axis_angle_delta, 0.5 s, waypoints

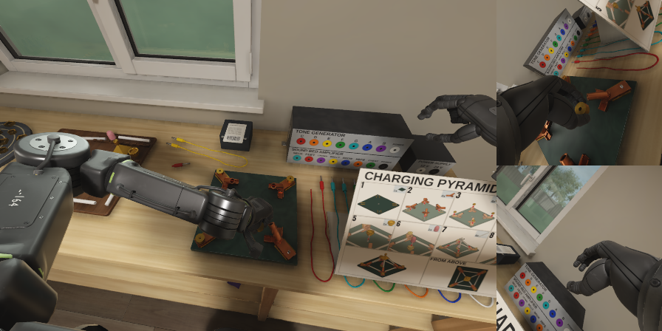R 511 -289 371, 58 27 -77, 70 32 64, 28, tips 13 19 105, 20 59 105, 5 60 105, -8 34 55, -18 33 50. L 387 17 113, 1 1 -100, -81 58 0, 18, tips 12 -23 104, 20 -53 105, 6 -55 106, -8 -36 47, -19 -35 43. Base. Head 8 48. Camera 131 10 629, 66 9 -74, 14 -99 0

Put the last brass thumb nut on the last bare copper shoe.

right position: 0.0 0.0 0.0; rotation: -0.66 -0.50 0.57 0.1; thumb: 0.0 0.0 0.0; index: 0.0 -0.1 0.0; ring: 0.0 0.0 -0.1; little: 0.0 0.0 0.0
left position: -2.3 -9.0 -4.0; rotation: -0.06 -0.01 -1.00 9.3; gripper: 0.4; thumb: 0.1 -1.5 -0.4; index: -0.1 0.6 -0.2; middle: 0.0 0.8 -0.3; ring: 0.0 0.0 0.0; little: 0.0 0.0 0.0
base: 0.0 0.0 0.0
head: 0.1 0.0
